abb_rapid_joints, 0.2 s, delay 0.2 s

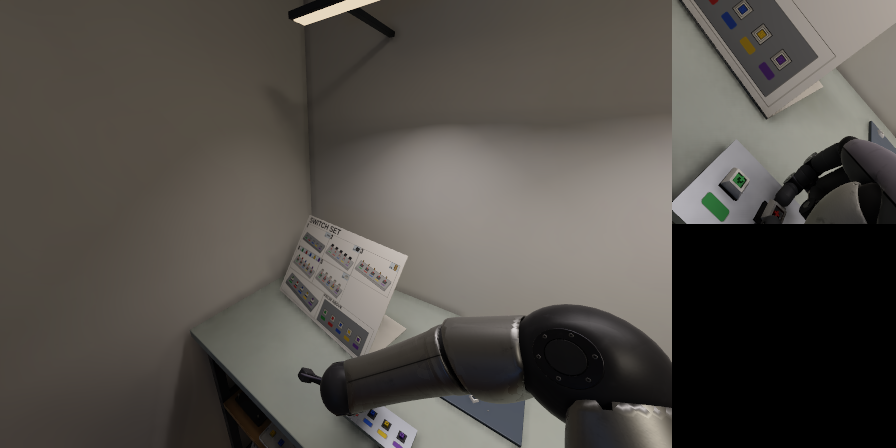R joints 131 7 40 110 -96 -59 132, 494 -20 18, 3 6 -100, 82 -57 0, 5, tips 14 25 91, 15 48 92, 6 37 56, -8 35 50. Torso joints 710. Base. Camera 144 6 562, 93 7 -36, 7 -100 0
MoveAbsJ [131.0,7.4,40.3,110.1,-96.2,-58.9,131.8], vmax, fine, tool0;
g_MoveTo 5.0;
Set_thumb [14.5,25.1,91.0];
Set_index [15.3,48.1,91.9];
Set_middle [5.7,37.3,56.0];
Set_ring [-8.4,34.6,50.1];
Set_torso [709.8];
Set_base [0.0,0.0,0.0];

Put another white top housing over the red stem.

MoveAbsJ [130.6,7.2,40.0,110.1,-96.8,-58.6,132.3], vmax, fine, tool0;
g_MoveTo 0.0;
Set_thumb [14.5,28.6,89.5];
Set_index [15.7,44.3,89.7];
Set_ring [-8.4,34.6,50.0];
Set_base [0.0,0.2,0.0];
